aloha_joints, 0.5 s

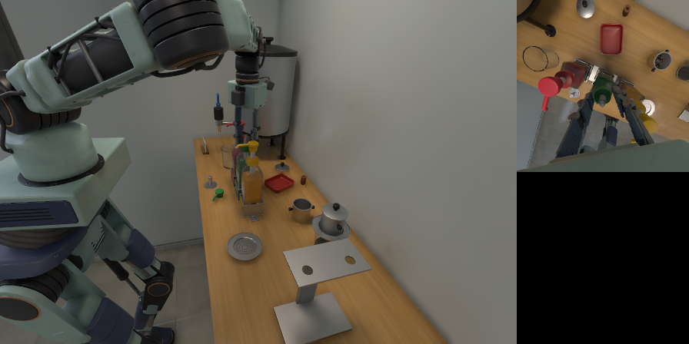R joints 32 69 90 110 -70 83 -150, 441 189 204, 0 1 -100, 74 -68 -1, 44. Torso joints 409. Base. Camera 380 -491 510, 13 85 -52, 99 -13 4
[0.551, 1.201, 1.578, 1.920, -1.216, 1.447, -2.619, 0.32, 0.409, 0.000, 0.000, 0.000]

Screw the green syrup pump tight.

[0.551, 1.181, 1.562, 1.922, -1.204, 1.427, -2.425, 0.21, 0.409, 0.000, 0.000, 0.000]
